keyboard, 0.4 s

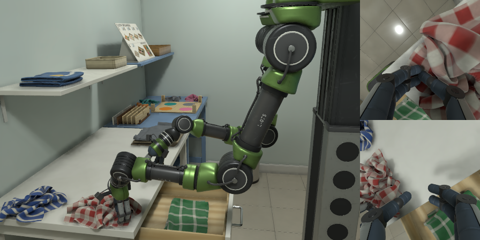R -148 544 1164, -46 88 11, 61 23 75, 30, tips 0 -24 145, 12 23 146, -12 23 147. L -225 634 973, 0 100 0, -54 0 84, 0, tips 0 6 145, 12 -6 146, -12 -5 146. Base. Camera 1451, -1 28 96, 100 3 0

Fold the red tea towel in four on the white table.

R> x1 L> r8 w1 e1 thumb 0 5 0 index 0 -4 0 middle 0 -5 0
